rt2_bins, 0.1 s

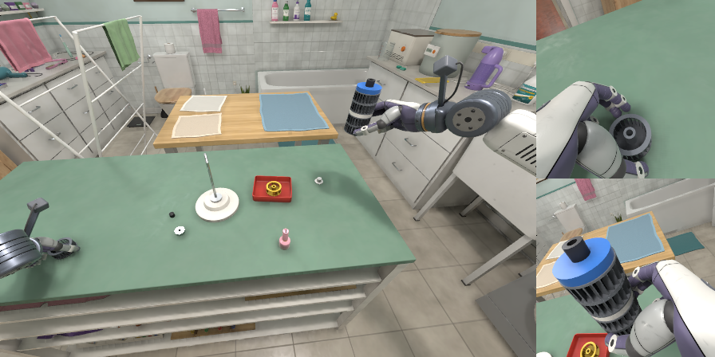R 602 -286 1127, 27 77 -57, 94 -33 0, 49, tips 16 13 124, 24 76 125, 7 77 125, -10 43 56, -22 42 51. L 481 554 851, 43 -7 -90, -17 -99 0, 69, tips 15 -5 124, 24 -88 125, 6 -89 125, -10 -40 66, -21 -39 60. Base. Camera 133 -7 1387, 73 -7 -68, -9 -100 0

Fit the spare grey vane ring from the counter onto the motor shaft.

0 128 128 128 128 128 128 165 128 128 129 127 129 129 128 128 128 128 128 128 128 128 128 128 128 128 128 128 128 96 128 128 128 128 128 128 128 128 128 128 128 128 128 128 128 128 128 128
